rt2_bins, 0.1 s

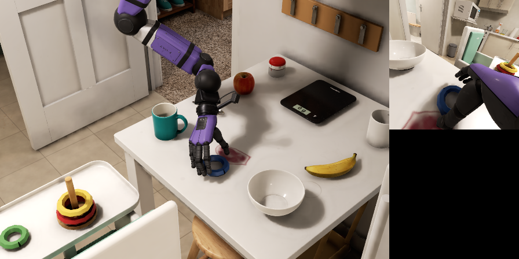R -36 -262 34, 16 -41 -90, -85 -52 9, 93, tips 15 -10 121, 21 105 118, 4 107 121, -12 106 119, -28 102 98. Base. Camera -572 -1203 1001, 35 71 -62, 88 -46 -3

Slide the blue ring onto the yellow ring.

0 128 128 124 128 128 128 0 128 132 129 129 126 129 127 127 128 128 128 128 128 128 128 128 128 128
